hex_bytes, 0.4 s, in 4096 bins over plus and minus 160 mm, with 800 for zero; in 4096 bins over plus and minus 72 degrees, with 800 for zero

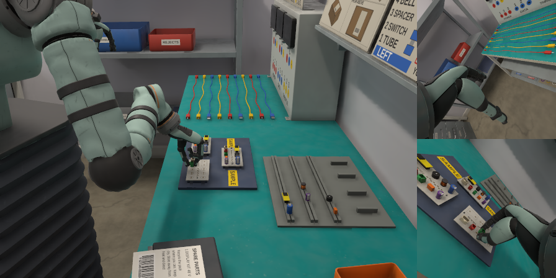R -52 470 870, 0 100 0, 100 0 -3, 1, tips 13 28 105, 14 48 106, 5 37 58. L -361 255 1283, 0 100 0, -38 0 -92, 81, tips 13 10 103, 18 -89 104, 3 -89 105. Base. Camera 511, -1 42 91, 100 2 0

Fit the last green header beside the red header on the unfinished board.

8047FC81B7D37EB839FEF800800800800800800800800800800800800800800800000800800800800800800800800800800800800
